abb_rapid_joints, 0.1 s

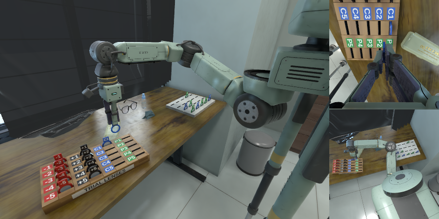R joints 29 110 -85 100 -69 92 1, 678 199 147, -1 0 -100, 95 -32 -1, 3. Torso joints 579. Base. Camera 238 523 451, 49 -75 -44, -83 -55 2
MoveAbsJ [29.0,109.6,-84.8,100.0,-69.3,91.7,0.9], vmax, fine, tool0;
g_MoveTo 2.7;
Set_torso [579.3];
Set_base [0.0,0.0,0.0];

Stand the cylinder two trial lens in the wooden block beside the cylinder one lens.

MoveAbsJ [24.5,109.3,-86.1,98.1,-70.0,90.8,3.1], vmax, fine, tool0;
g_MoveTo 0.0;
Set_torso [580.2];
